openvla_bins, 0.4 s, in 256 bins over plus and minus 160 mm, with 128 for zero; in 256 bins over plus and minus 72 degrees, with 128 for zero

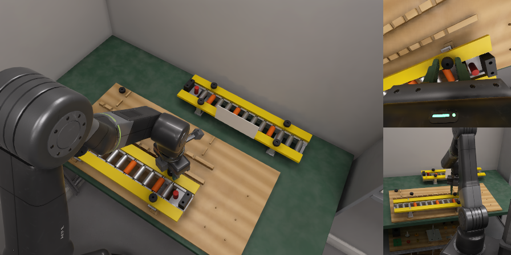R -62 134 882, -6 54 84, 64 67 -38, 33. Base. Camera 905, 6 -54 -84

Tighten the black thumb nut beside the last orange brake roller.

128 128 128 128 128 128 1 128 128 128
